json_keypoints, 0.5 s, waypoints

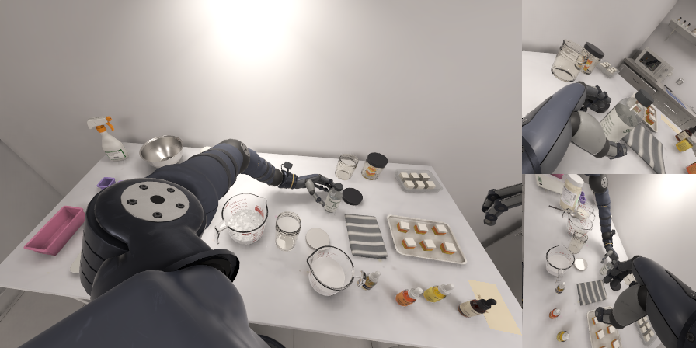R 548 -60 1258, -4 4 -100, -10 99 5, 43, tips 15 18 125, 24 76 125, 6 76 125, -10 40 66, -22 39 60. L 606 290 949, 11 -96 -27, -99 -9 -6, 76, tips 15 -2 125, 21 -92 126, 4 -92 126, -13 -93 122, -28 -94 108. Camera 100 63 1578, 43 54 -72, 79 -62 0
{"right": {"points": [552.9, -65.0, 1378.2, 551.0, -91.4, 1257.0, 544.5, -28.7, 1259.9], "thumb": [14.8, 18.0, 124.6], "index": [23.7, 76.2, 125.3], "middle": [6.3, 76.2, 125.1], "ring": [-10.1, 40.0, 66.1], "little": [-21.7, 38.9, 59.6]}, "left": {"points": [593.1, 404.7, 981.3, 558.5, 285.3, 946.4, 653.4, 294.2, 952.3], "thumb": [14.6, -1.5, 124.7], "index": [21.2, -92.0, 125.8], "middle": [4.3, -92.1, 125.8], "ring": [-12.6, -93.0, 121.5], "little": [-27.8, -93.8, 107.5]}}

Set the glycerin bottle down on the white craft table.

{"right": {"points": [552.7, -64.3, 1378.3, 550.8, -90.8, 1257.1, 544.4, -28.2, 1259.9], "thumb": [14.9, 17.8, 124.6], "index": [23.4, 75.8, 125.3], "middle": [6.3, 76.3, 125.1], "ring": [-10.1, 40.0, 65.7], "little": [-20.9, 39.1, 58.8]}, "left": {"points": [586.6, 474.9, 1045.3, 550.7, 355.3, 1010.6, 648.1, 364.5, 1016.7], "thumb": [14.6, -0.8, 124.7], "index": [21.2, -92.8, 125.8], "middle": [4.4, -92.9, 125.8], "ring": [-12.6, -93.6, 121.5], "little": [-27.9, -94.0, 107.4]}}
